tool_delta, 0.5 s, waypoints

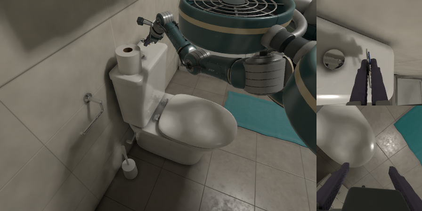R 394 392 705, 0 100 0, 93 0 38, 80. L -67 427 838, -40 71 58, 15 -58 80, 5. Camera 1277, -1 74 68, 100 1 0

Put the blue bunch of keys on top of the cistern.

R500500500500500500500 L497497531498497496519
